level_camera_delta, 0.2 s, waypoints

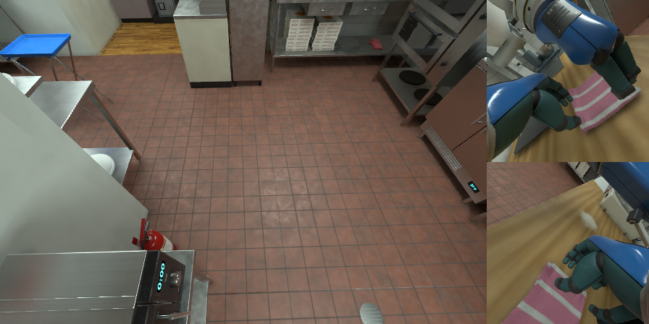R 2105 768 -462, 1 99 -15, -3 15 99, 34, tips 15 22 124, 21 71 126, 4 71 125. L 2203 767 -459, 1 98 -19, -4 19 98, 34, tips 15 -22 124, 21 -71 125, 4 -71 126. Base. Camera 838, 0 83 56, 100 1 0

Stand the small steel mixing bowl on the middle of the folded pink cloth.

R505473482502508499499t500500500i500501500m500501500 L497473506502488502501t500500500i500499500m500500499 B500500500
